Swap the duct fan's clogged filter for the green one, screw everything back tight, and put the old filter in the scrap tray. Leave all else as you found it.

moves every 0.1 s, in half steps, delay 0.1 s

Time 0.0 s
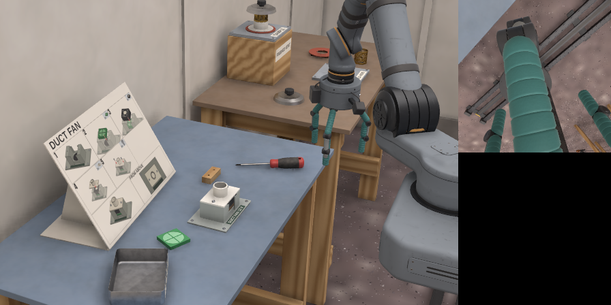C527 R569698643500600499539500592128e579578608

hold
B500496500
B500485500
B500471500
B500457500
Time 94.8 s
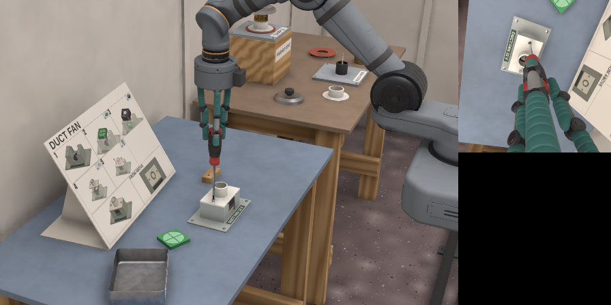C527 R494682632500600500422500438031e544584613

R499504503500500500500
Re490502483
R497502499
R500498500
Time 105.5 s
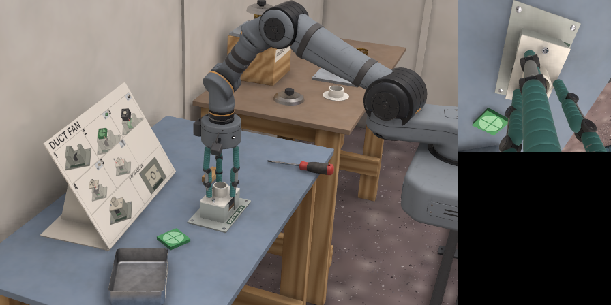C527 R498724641500600500580500560054e532607619

R502502499500498500500
hold
R500500500
hold
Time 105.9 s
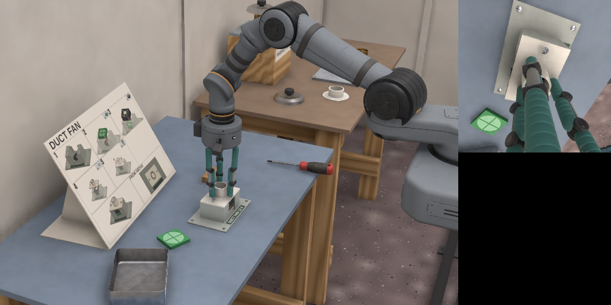C527 R498725641500600500580500561037e532607619

hold
R500494500
R500490500
R500488500
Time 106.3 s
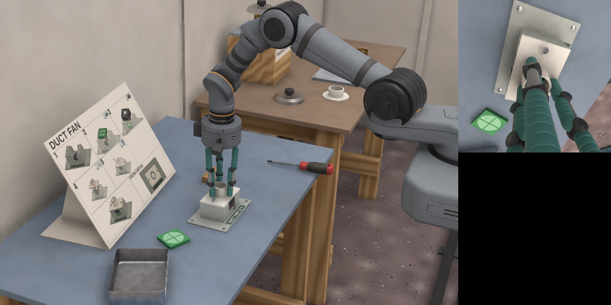C527 R498724641500600500579500561036e532607619

R500488500
R500492500
hold
hold
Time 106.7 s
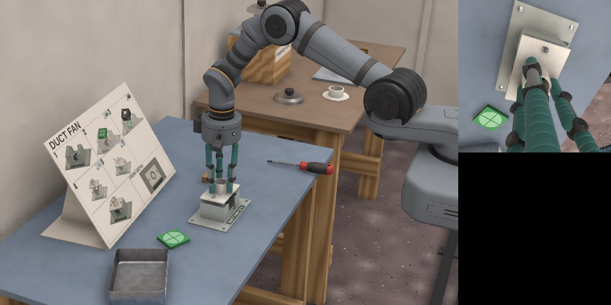C527 R498722641500600500579500561036e533606619

R504494500
R510488497
R525484488
R543486479
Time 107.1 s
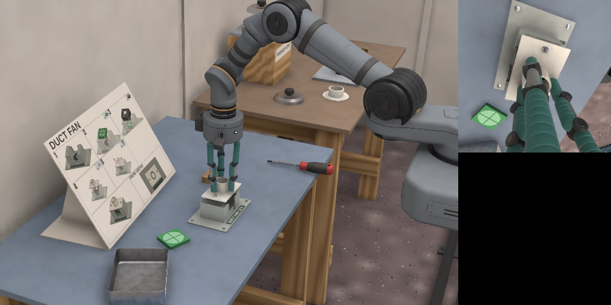C527 R500720640500600500579500561036e533604619

R563502470
R577520464
R573538466
R560548472
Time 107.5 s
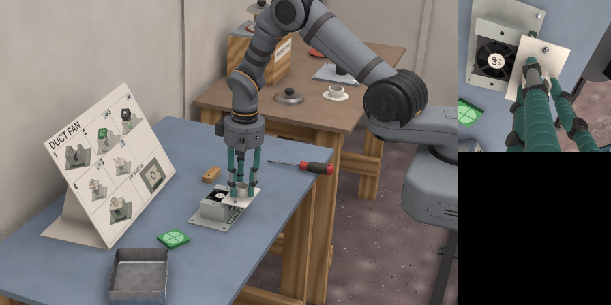C527 R514722634499600500580500561036e538597617

R540554481
R526554489
R513546495
R505534497
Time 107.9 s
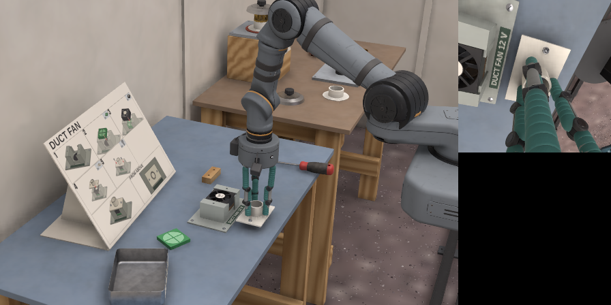C527 R522734631500600500580500561036e537603619

R502522499
R500512500
hold
R498504501
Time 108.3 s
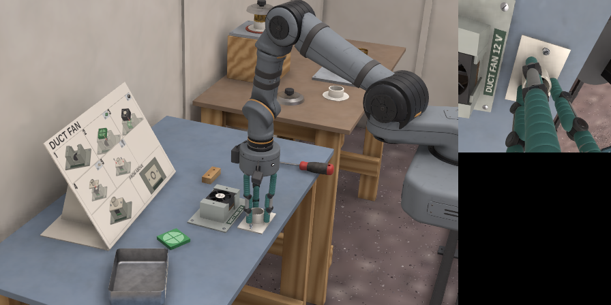C527 R522737630500600500580500561036e535607621

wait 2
R500500500
hold
R500500500499500498500
hold
R498500501500500500518
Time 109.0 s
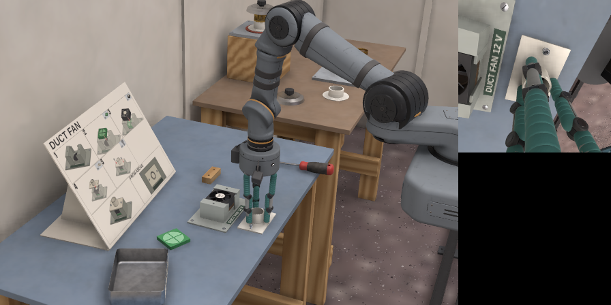C527 R522737630501600500580500561036e535607621

hold
hold
hold
hold
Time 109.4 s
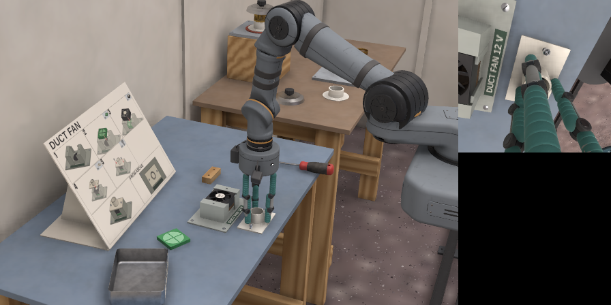C527 R522737631501600500580500561047e535607621

hold
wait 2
R500496500501500502500
R500490500502500503500
R500476500
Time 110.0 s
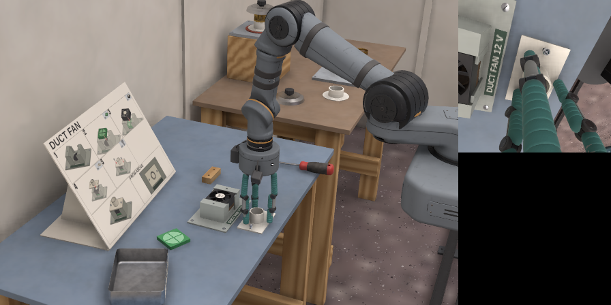C527 R522737631500600500580500561054e536607621

R500462500500500500531
R495450503500504500500
R489444509500510500500
R473444521500522500500
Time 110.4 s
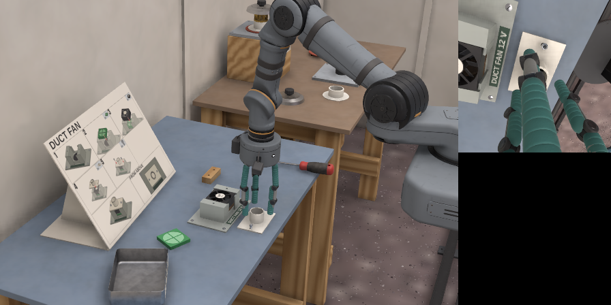C527 R522729631499600501580500560062e538600619

R456448532499532498500
R440464544499540498500
R433482551500544500500
R438502545498540501500
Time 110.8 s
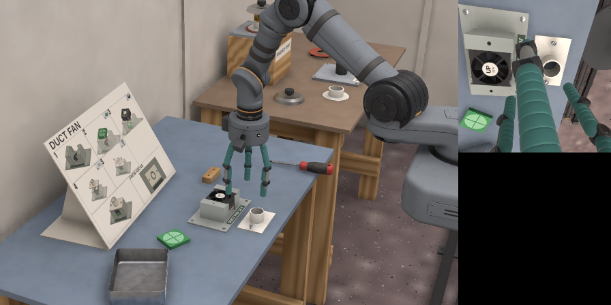C527 R513719637500600501591500541085e539596617

R448516538499534503500
R464528526501524502500
R479536515501516502500
R490538506501508502500
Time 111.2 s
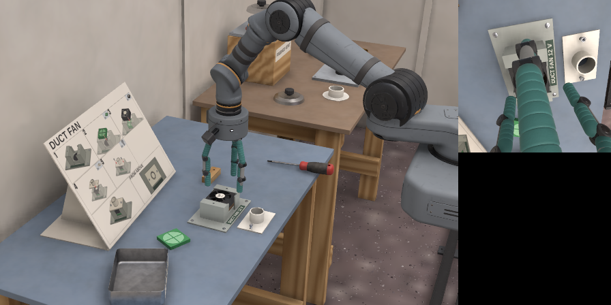C527 R502721645500600500599500516085e535605621

R495538503
R498534501501500502500
R500530500
R500520500
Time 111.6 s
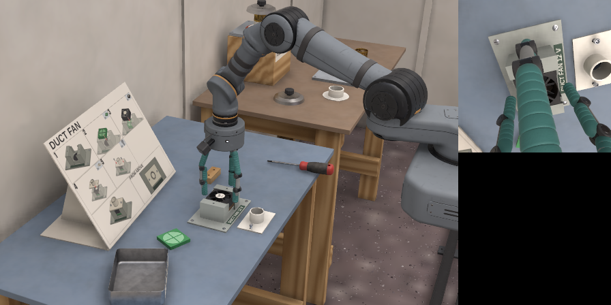C527 R500729646500600500599500512085e533612623

R500512500501500502500
hold
hold
hold
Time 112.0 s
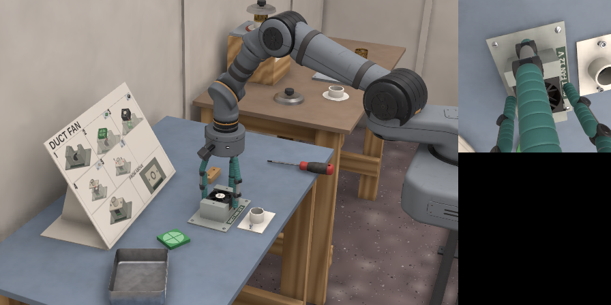C527 R500732646499600500599501512085e532614623

hold
hold
R500500500499500498500
R500500500499500498476
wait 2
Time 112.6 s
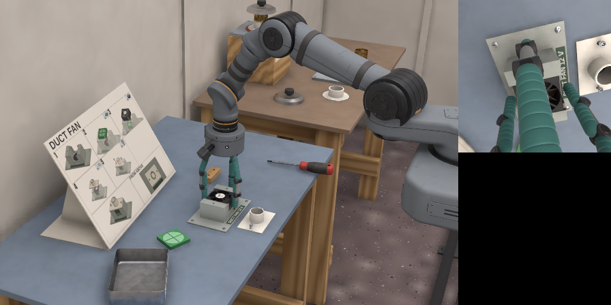C527 R500732646500600500599500512084e532614623

hold
hold
hold
hold
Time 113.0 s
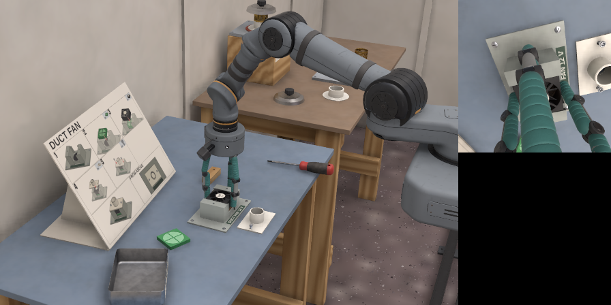C527 R500732646500600500599500512070e532614623

hold
R500492500
R500484500
R500470500
R500458500
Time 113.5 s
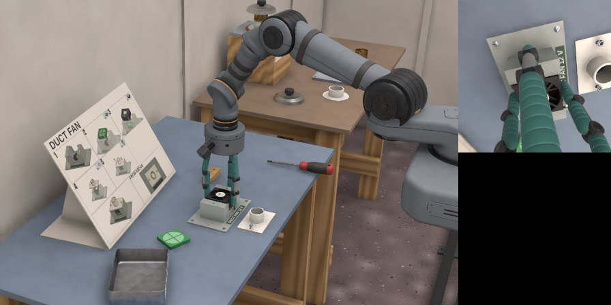C527 R500731646500600500599500512070e533613623

R502448503
R505446509
R511450523
R521458543
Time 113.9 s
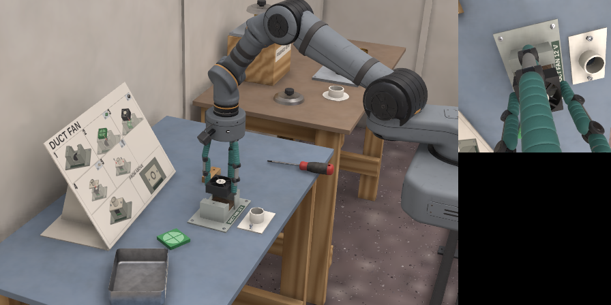C527 R501720647499600500599500512070e535605622

R532478567
R539500582
R539528586
R535548579
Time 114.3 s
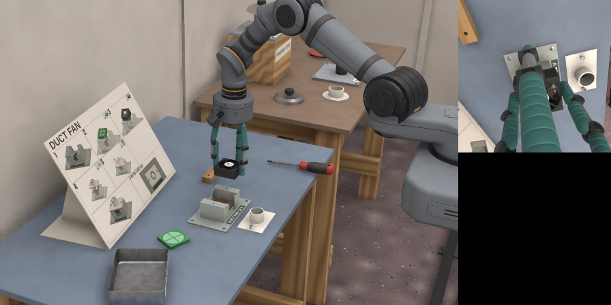C527 R506715660500600500599500512070e541604630

R527560563
R519564544
R512562528
R506556515
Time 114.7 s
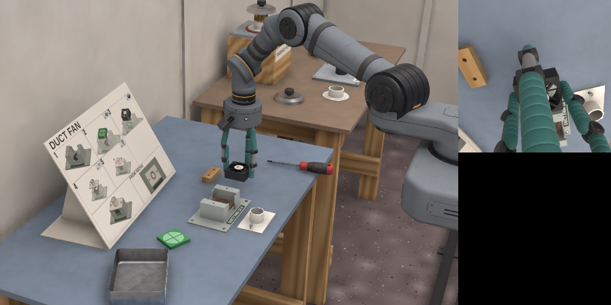C527 R513727674500600499599500512070e544615642

R502544508
R499534503
R500522500
R500512500
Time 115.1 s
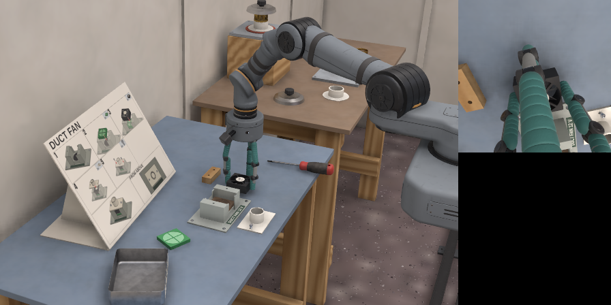C527 R513737676500600500599500512070e543624644

hold
hold
R500502500500500500515
hold
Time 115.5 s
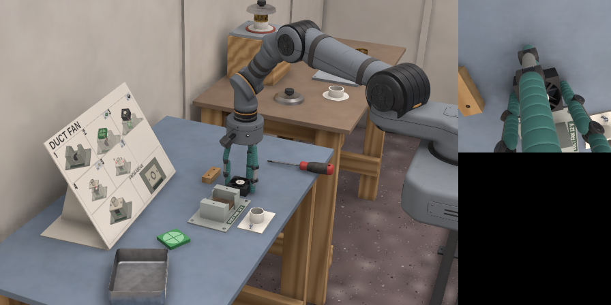C527 R513739676500600500599500512070e543625645

hold
hold
hold
hold
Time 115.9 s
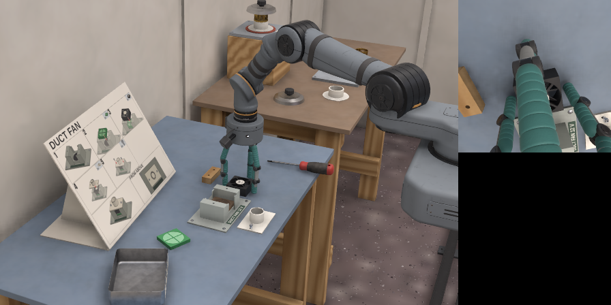C527 R513739676500600500599500512085e543625645

R500494500
R499488498500500500495
R498474497
R498460492
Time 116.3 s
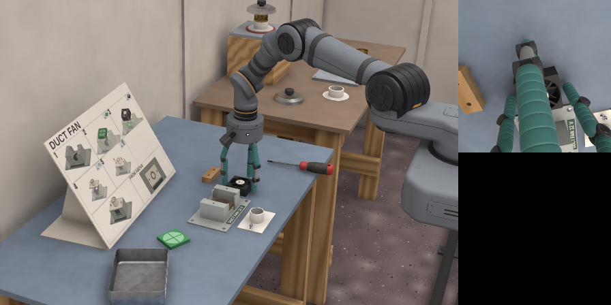C527 R513737676500600500599500512082e543624644

R493446481
R485438467
R474438448
R468446433
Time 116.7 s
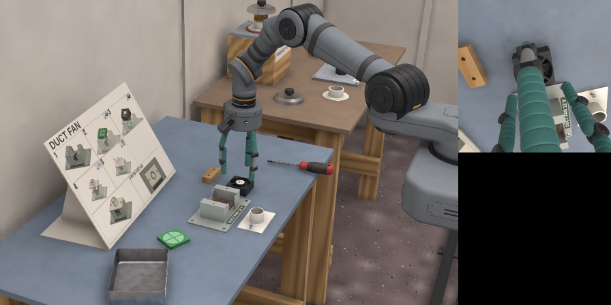C527 R511725671499600500599501512080e543614640

R464464423
R465482421
R467500429
R473514442499500498500
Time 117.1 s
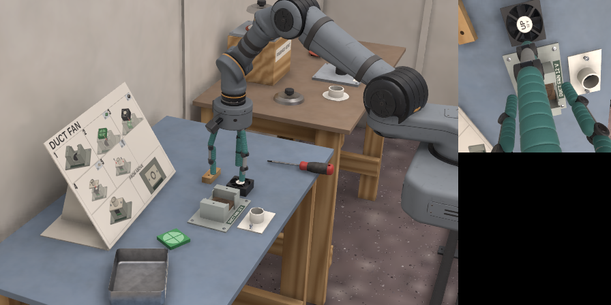C527 R504718654499600501599500512080e539605628

R481526460
R488532475
R494536485
R497536495
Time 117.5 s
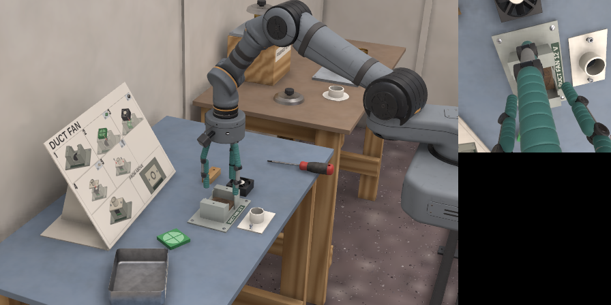C527 R500724646501600500599499512080e534607622

R499536498
R500536500
R500530500
R500524500
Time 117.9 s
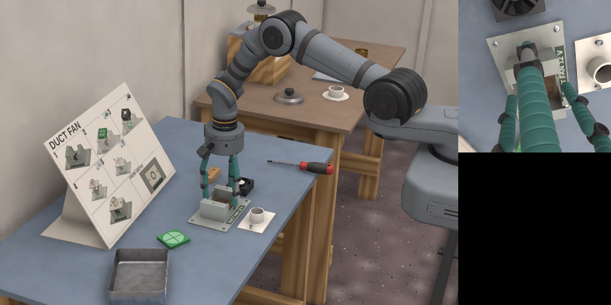C527 R500732646501600500599499512080e532613623

R500516500
R501510502
hold
hold
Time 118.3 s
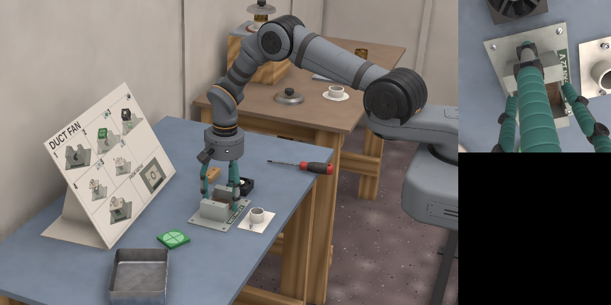C527 R500735646500600500599500512080e532616624

hold
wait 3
R500502500500500500481
hold
hold
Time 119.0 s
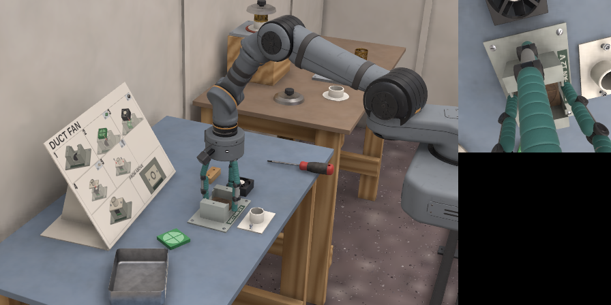C527 R500735646500600500599500512076e532616624

hold
R500500500
hold
hold
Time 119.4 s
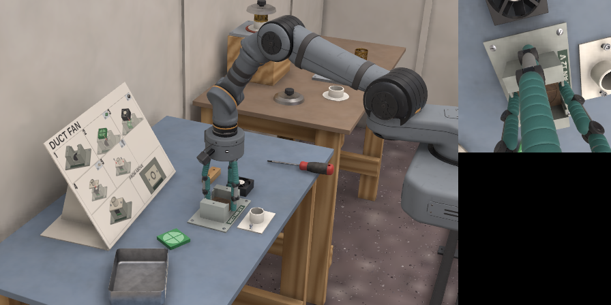C527 R500735646500600500599500512070e532616624

hold
R500494500
R500486500
R500472500
R500462500
R501452497
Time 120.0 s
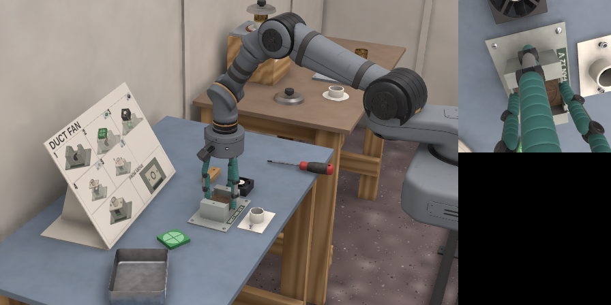C527 R500732646500600500599500512070e532614623

R500448496500502500500
R496448489500508500500
R489454477499516498500
R477462453499524498500
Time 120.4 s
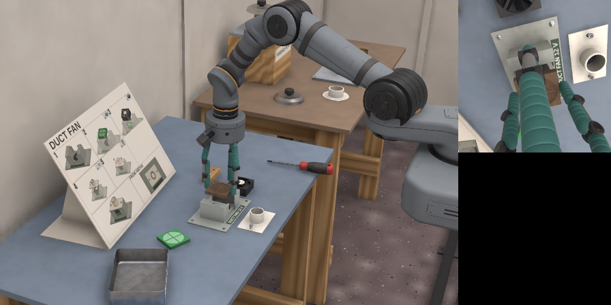C527 R500722645499600501600501510070e534605621

R467472431500532500500
R459482415500536500500
R456488405500536500500
R453492400500534500500
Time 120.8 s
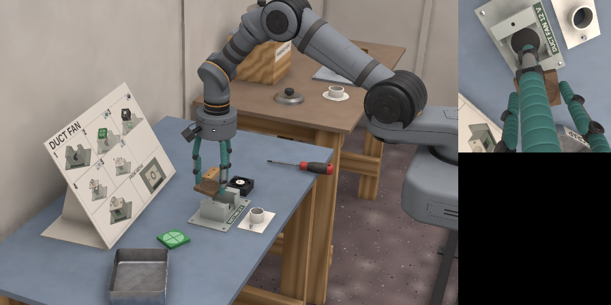C527 R494715631500600500599500487070e532601610

R452496398498534501500
R452500398498534501500
R453502400498534501500
R453504400500534500500
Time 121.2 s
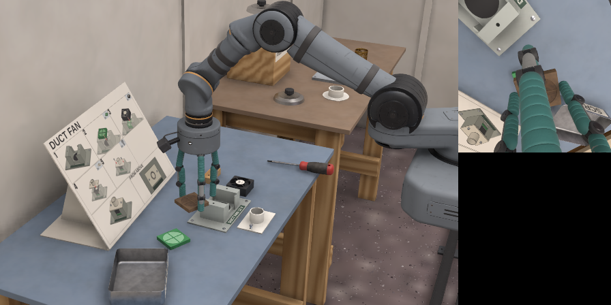C527 R484714610500600500592500462070e527602595

R451506401501534502500
R451510401499534503500
R454514402499534503500
R456518410498534501500
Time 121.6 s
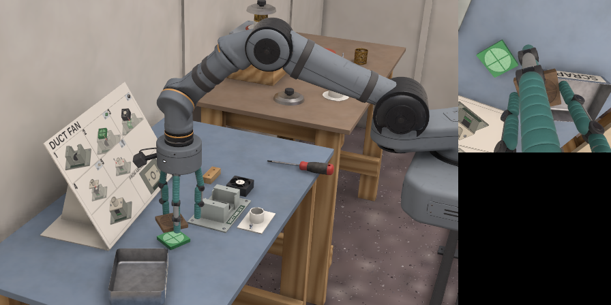C527 R474715588500600500580500440070e522607580

R460520417498532501500
R468524433498530501500
R473528446499526503500
R483530466499520503500
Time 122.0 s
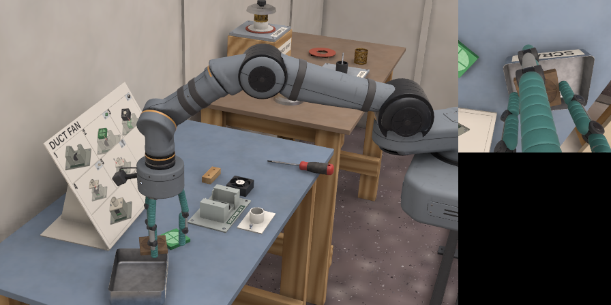C527 R467720570501600500562500422070e518617568

R488528479501514502500
R494520490500508500500
R498512497
hold
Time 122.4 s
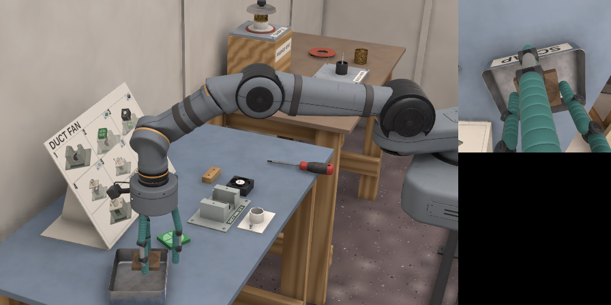C527 R464726564500600501553500415070e517625565

hold
hold
hold
R499504503
R499508505500498500500
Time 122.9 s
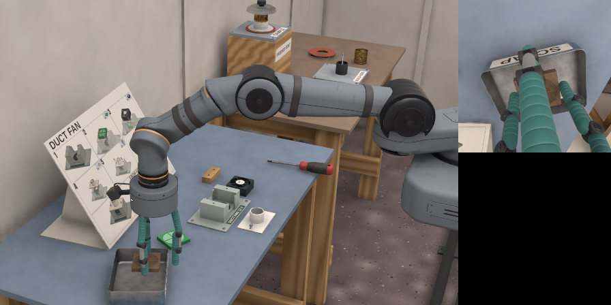C527 R464726564500600500553500415070e517625565

R497518506500496500500
R497528506500494500500
R499538503
R498540501
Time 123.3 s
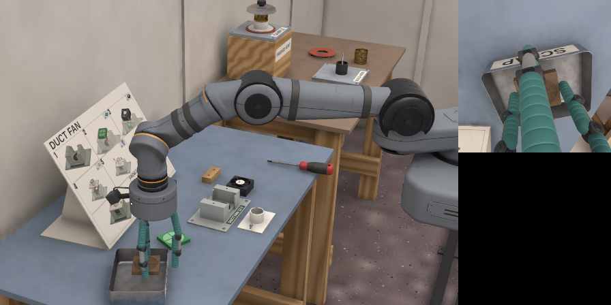C527 R464730565501600500555500417070e516630566

R498534501
R498526501
R500518500
R499510498
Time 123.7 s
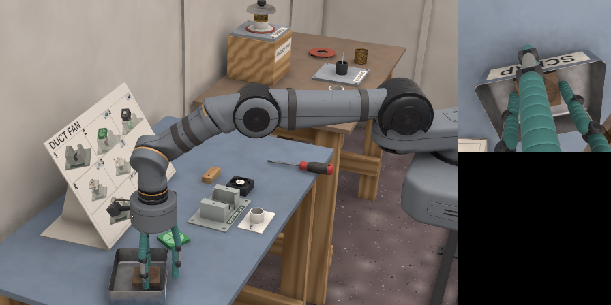C527 R464737566501600500556500417070e516636567

hold
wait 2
R500502500
R500504500
R500506500
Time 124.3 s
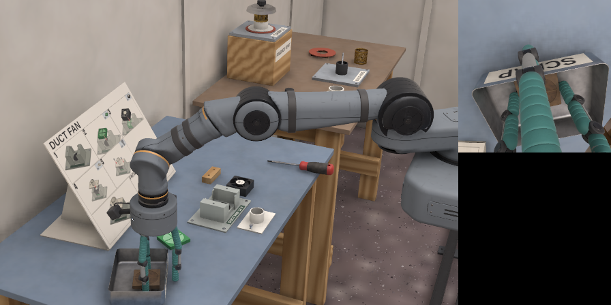C527 R464738565500600500556500417070e516637567

R500500500
hold
hold
hold
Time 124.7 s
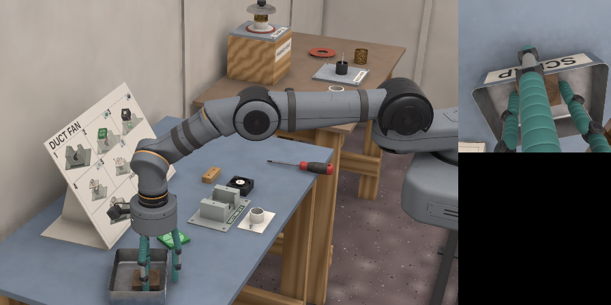C527 R464738565500600500556500417070e516637567

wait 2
R498500501500500500510
R500500500500500500507
hold
R500500500
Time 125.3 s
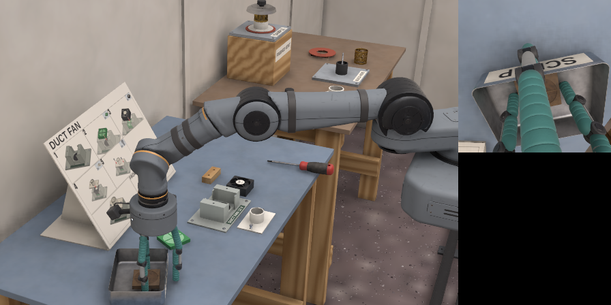C527 R464739566500600500556500417076e516638567

hold
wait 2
R500494500
R500486500
R500474500
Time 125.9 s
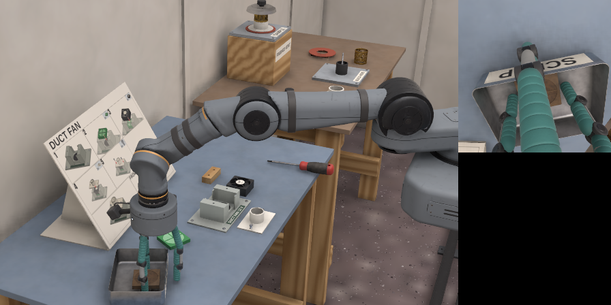C527 R464738566500600500556500417077e516637567

R500464500
R502454499
R502448503500498500511
R504446514500492500500
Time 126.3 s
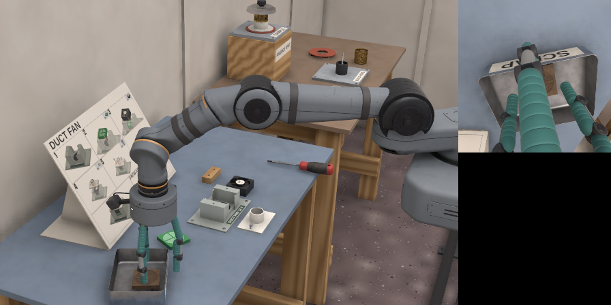C527 R463731565500600500556500417077e516630566

R509450527500486500500
R515458549500478500500
R519470572499472498500
R523484591501466497500
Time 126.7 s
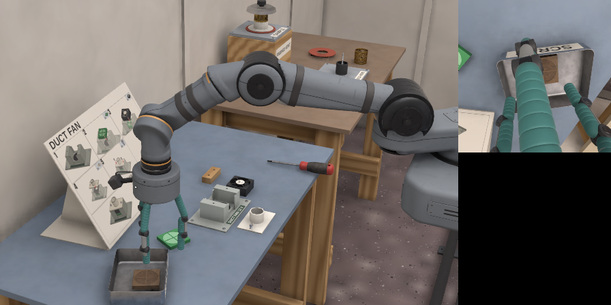C527 R465720571499600500564501423088e518618570

R527498602501464497500
R526512600500464500500
R525524599500466500500
R522534585502468499500
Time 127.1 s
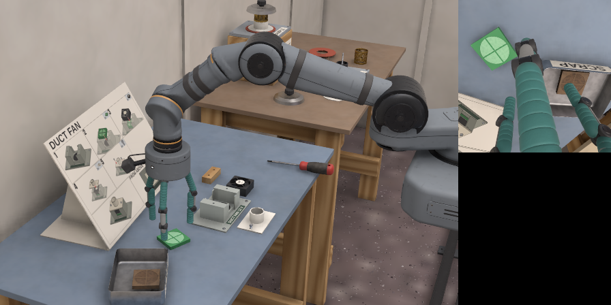C527 R470719592499600500582501443088e519614584

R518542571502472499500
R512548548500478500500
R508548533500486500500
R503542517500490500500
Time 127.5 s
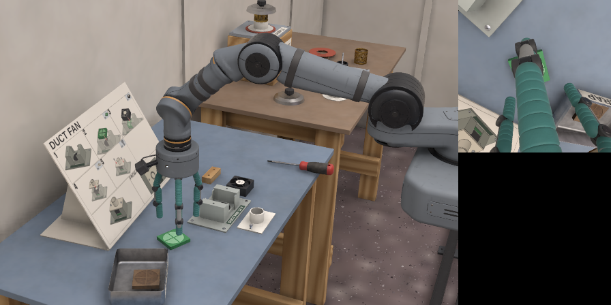C527 R473728608500600500592500461088e520619595

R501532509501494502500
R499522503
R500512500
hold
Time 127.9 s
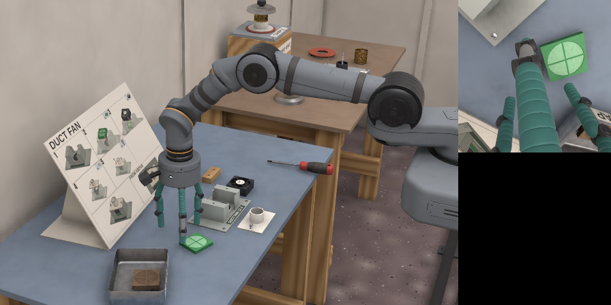C527 R474735610500600500594500466088e519625597

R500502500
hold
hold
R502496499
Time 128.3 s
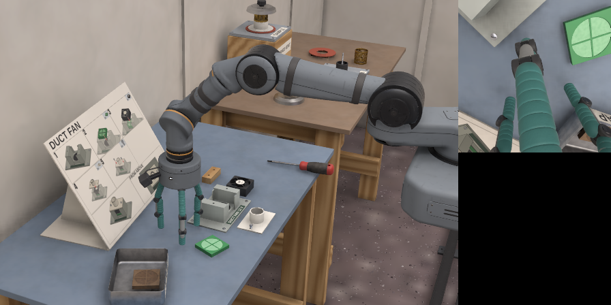C527 R474736610499600500594501466088e519625597

R503490498502500499500
R512482497502498499500
R524478493500496500500
R542478489500496500500
